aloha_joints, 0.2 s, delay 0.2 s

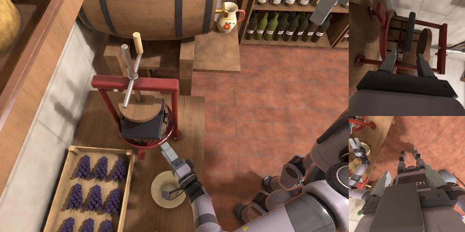R joints 156 -3 -117 60 -21 104 -125, 341 6 643, 0 0 -100, 0 -100 0, 94. L joints 62 75 -122 99 103 62 -111, 464 430 199, 100 -10 0, 0 -1 100, 55. Torso joints 435. Camera 215 577 987, 37 -29 -88, -65 -76 -2
[1.078, 1.313, -2.130, 1.719, 1.796, 1.088, -1.938, 0.58, 2.718, -0.058, -2.047, 1.049, -0.359, 1.820, -2.173, 1.00, 0.435]

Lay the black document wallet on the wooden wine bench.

[1.093, 1.261, -2.096, 1.661, 1.828, 1.039, -1.932, 0.58, 2.718, -0.059, -2.047, 1.049, -0.359, 1.820, -2.173, 1.00, 0.435]
